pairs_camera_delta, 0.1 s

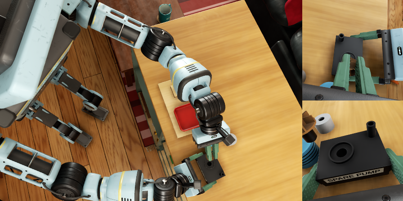R 207 258 921, 79 -20 58, 40 89 -23, 100. L 210 189 839, 17 83 53, -96 27 -11, 11. Camera 972, 2 -28 -96

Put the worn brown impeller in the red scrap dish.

R: position x=+0 y=+0 z=+0 grip=-15 | L: position x=-17 y=-48 z=+14 rotation rx=+0.1 ry=-0.4 rz=-1.4 grip=-11
